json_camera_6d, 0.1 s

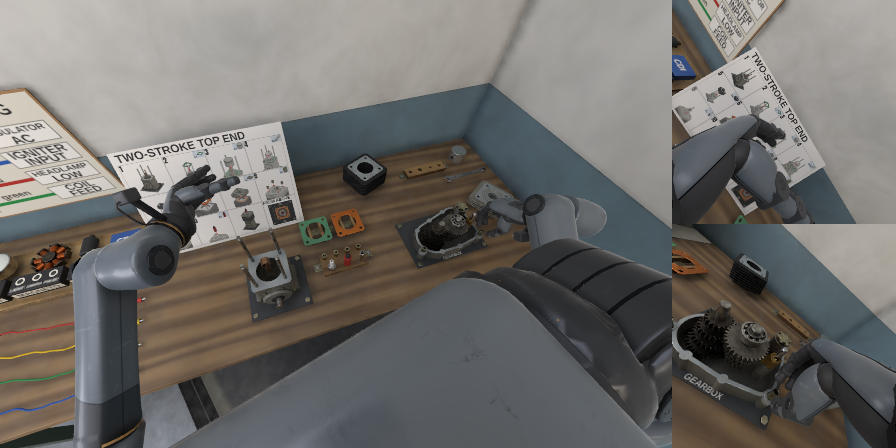R 424 10 714, 1 54 84, -27 -81 52, 20, tips 17 29 124, 25 65 125, 6 65 124, -13 40 67. L -240 -95 521, 63 -59 51, 74 24 -63, 96, tips 17 13 122, 29 -106 123, 6 -107 125, -18 -107 121. Base. Camera 678, 0 -55 -83
{"right": {"position": [0.424, 0.010, 0.714], "rotation": [-0.962, 0.236, -0.140, -0.274, -0.810, 0.518], "gripper": 0.020, "thumb": [0.017, 0.029, 0.124], "index": [0.025, 0.065, 0.125], "middle": [0.006, 0.065, 0.124], "ring": [-0.013, 0.040, 0.067]}, "left": {"position": [-0.240, -0.095, 0.521], "rotation": [-0.250, -0.776, -0.579, 0.736, 0.237, -0.635], "gripper": 0.096, "thumb": [0.017, 0.013, 0.122], "index": [0.029, -0.106, 0.123], "middle": [0.006, -0.107, 0.125], "ring": [-0.018, -0.107, 0.121]}, "base": [0.000, 0.000, 0.000]}

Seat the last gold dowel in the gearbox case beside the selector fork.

{"right": {"position": [0.424, 0.010, 0.714], "rotation": [-0.962, 0.236, -0.140, -0.274, -0.811, 0.517], "gripper": 0.011, "thumb": [0.017, 0.034, 0.124], "index": [0.024, 0.059, 0.125], "middle": [0.006, 0.061, 0.124], "ring": [-0.013, 0.040, 0.067]}, "left": {"position": [-0.240, -0.095, 0.521], "rotation": [-0.251, -0.775, -0.580, 0.735, 0.237, -0.635], "gripper": 0.096, "thumb": [0.017, 0.013, 0.122], "index": [0.029, -0.106, 0.124], "middle": [0.006, -0.107, 0.125], "ring": [-0.018, -0.107, 0.121]}, "base": [0.000, 0.000, 0.000]}
